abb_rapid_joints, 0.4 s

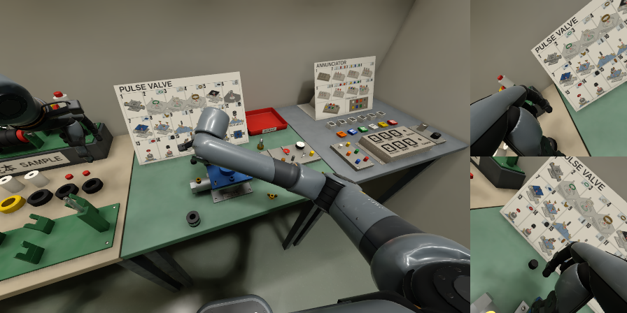R joints 51 26 -51 106 31 -85 49, 577 44 103, 0 -1 -100, 93 36 0, 27, tips 19 14 124, 26 71 125, 6 44 75, -13 40 67. L joints 69 106 -57 113 -96 66 -134, 518 326 236, 1 0 -100, -97 -26 0, 46, tips 17 -4 124, 27 -89 125, 6 -44 75, -13 -40 66. Torso joints 628. Base. Head -8 45. Camera 127 -13 536, 70 -10 -70, -14 -99 0
T_ROB_R: MoveAbsJ [51.0,25.8,-50.7,105.5,30.6,-85.3,49.1], vmax, fine, tool0;
T_ROB_R: g_MoveTo 27.0;
T_ROB_R: Set_thumb [19.4,13.7,124.2];
T_ROB_R: Set_index [25.7,70.7,124.7];
T_ROB_R: Set_middle [5.6,43.6,74.9];
T_ROB_R: Set_ring [-13.1,40.4,66.8];
T_ROB_L: MoveAbsJ [69.2,106.5,-57.4,113.4,-95.6,66.1,-133.9], vmax, fine, tool0;
T_ROB_L: g_MoveTo 46.2;
T_ROB_L: Set_thumb [17.0,-3.6,123.7];
T_ROB_L: Set_index [27.4,-88.8,125.2];
T_ROB_L: Set_middle [5.6,-43.9,74.8];
T_ROB_L: Set_ring [-13.1,-40.4,66.3];
Set_torso [628.4];
Set_base [0.0,0.0,0.0];
Set_head [-7.9,45.0];

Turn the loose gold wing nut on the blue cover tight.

T_ROB_R: MoveAbsJ [52.2,25.0,-50.5,102.0,31.1,-83.4,48.1], vmax, fine, tool0;
T_ROB_R: g_MoveTo 15.0;
T_ROB_R: Set_thumb [21.1,41.3,118.9];
T_ROB_R: Set_index [26.2,71.3,124.8];
T_ROB_R: Set_middle [5.6,43.5,74.9];
T_ROB_R: Set_ring [-13.2,40.4,66.1];
T_ROB_L: g_MoveTo 46.3;
T_ROB_L: Set_thumb [17.3,-3.4,123.7];
T_ROB_L: Set_index [27.7,-88.9,125.2];
T_ROB_L: Set_middle [5.6,-43.9,74.9];
T_ROB_L: Set_ring [-13.3,-40.3,65.8];
Set_head [-8.0,45.0];
